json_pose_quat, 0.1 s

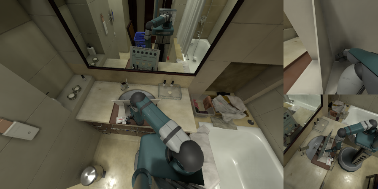R 410 406 804, 2 75 -67, 100 4 7, 96, tips 13 -37 105, 22 125 112, 4 125 113. Base. Head 8 55. Camera 13 183 1755, 57 8 -82, 14 -99 0
{"arm": {"position": [0.410, 0.406, 0.804], "rotation": [0.272, -0.622, -0.668, -0.305], "gripper": 0.096, "thumb": [0.013, -0.037, 0.105], "index": [0.022, 0.125, 0.112], "middle": [0.004, 0.125, 0.113]}, "base": [0.000, 0.000, 0.000], "head": [0.140, 0.959]}

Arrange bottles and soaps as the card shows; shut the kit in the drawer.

{"arm": {"position": [0.411, 0.403, 0.803], "rotation": [0.271, -0.623, -0.666, -0.306], "thumb": [0.014, -0.048, 0.093], "index": [0.021, 0.125, 0.112], "middle": [0.004, 0.126, 0.113]}, "head": [0.140, 0.957]}
